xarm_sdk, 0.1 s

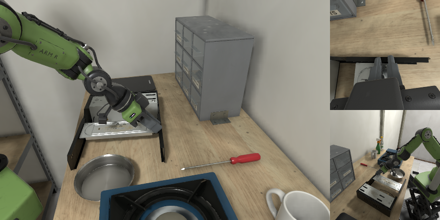R 231 508 938, 42 49 -76, 76 -65 0, 13. Camera 563 84 1335, -48 69 -54, 83 56 -2
arm.set_servo_cartesian([230.6, 508.4, 937.9, -179.8, -40.1, 49.2])
arm.set_gripper_position(117)

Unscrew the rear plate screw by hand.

arm.set_servo_cartesian([231.2, 508.7, 938.4, -179.8, -40.0, 39.2])
